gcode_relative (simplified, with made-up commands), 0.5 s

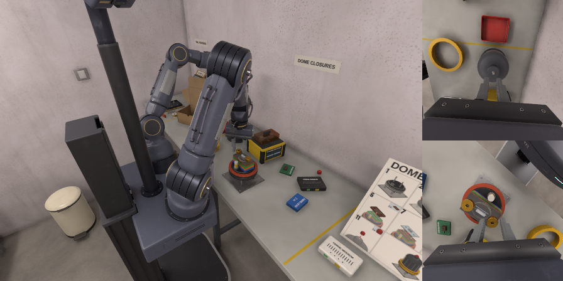R 372 -40 1006, -1 0 -100, -67 74 1, 34. L 566 229 1069, 0 0 -100, 100 0 0, 16. Base. Camera -90 -644 1548, 40 74 -54, 86 -51 -7

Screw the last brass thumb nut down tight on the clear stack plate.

T1 G91 G1 X0.1 Y-0.1 Z0.0 A0.0 B-0.5 C64.5 S33.5
